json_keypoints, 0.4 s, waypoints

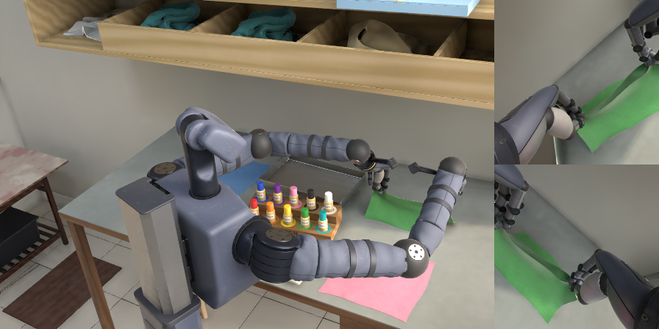R 717 -256 91, 1 5 -100, 89 45 3, 0, tips 16 37 122, 22 44 123, 6 43 124, -10 43 56, -22 42 51. L 657 -78 93, 4 -4 -100, -98 -18 -3, 0, tips 16 -36 123, 22 -48 125, 4 -51 122, -12 -47 122, -27 -49 110. Base. Camera -564 -994 1128, 52 68 -52, 76 -65 -10
{"right": {"points": [716.4, -262.7, 211.2, 708.3, -260.9, 91.1, 726.2, -251.9, 91.7], "thumb": [16.2, 37.0, 122.1], "index": [22.4, 43.7, 123.2], "middle": [5.7, 43.2, 123.7], "ring": [-9.9, 43.2, 55.8], "little": [-22.0, 41.9, 51.0]}, "left": {"points": [651.7, -72.7, 212.3, 646.7, -79.9, 92.2, 666.3, -76.2, 92.9], "thumb": [15.9, -35.6, 122.6], "index": [21.6, -48.3, 125.0], "middle": [4.1, -50.7, 122.3], "ring": [-12.4, -46.7, 122.0], "little": [-27.3, -49.2, 109.7]}, "base": [0.0, 0.0, 0.000]}

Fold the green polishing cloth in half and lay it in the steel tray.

{"right": {"points": [718.0, -261.8, 249.4, 710.9, -260.2, 129.2, 728.8, -251.2, 129.9], "thumb": [19.2, 66.8, 107.0], "index": [16.9, 29.4, 115.7], "middle": [3.6, 28.9, 113.7], "ring": [-10.0, 42.6, 55.4], "little": [-21.4, 41.1, 51.5]}, "left": {"points": [652.5, -71.8, 248.9, 648.6, -78.2, 128.7, 668.3, -74.6, 129.6], "thumb": [19.8, -67.3, 106.8], "index": [17.8, -26.3, 113.2], "middle": [4.5, -46.2, 120.2], "ring": [-12.5, -46.7, 122.0], "little": [-27.2, -49.1, 109.7]}}
